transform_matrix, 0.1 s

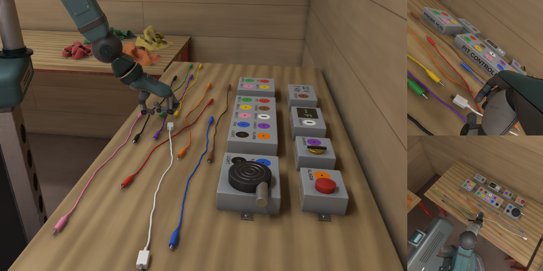R 96 535 48, -13 3 -99, 29 96 0, 13, tips 17 27 106, 17 66 107, 6 44 74. Base. Camera 1043 402 481, -86 24 -46, 26 96 0
matrix: -0.949 0.285 -0.132 0.096 0.283 0.958 0.034 0.535 0.136 -0.005 -0.991 0.048; gripper: 0.013; thumb: 0.017 0.027 0.106; index: 0.017 0.066 0.107; middle: 0.006 0.044 0.074
base: 0.000 0.000 0.000

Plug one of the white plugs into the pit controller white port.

matrix: -0.950 0.281 -0.136 0.094 0.278 0.960 0.037 0.537 0.141 -0.003 -0.990 0.047; thumb: 0.017 0.027 0.107
